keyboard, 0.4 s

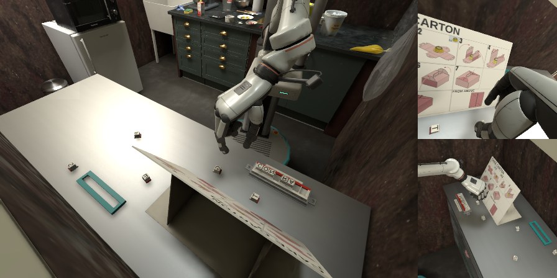R 81 415 374, 3 99 -15, -95 -2 -31, 26, tips 22 34 176, 22 100 178, 9 62 106, -14 57 94, -30 56 84. Base. Camera 585, 0 72 69, 100 -1 0

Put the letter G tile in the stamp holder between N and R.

> a19 f37 w20 k9 e23 x1
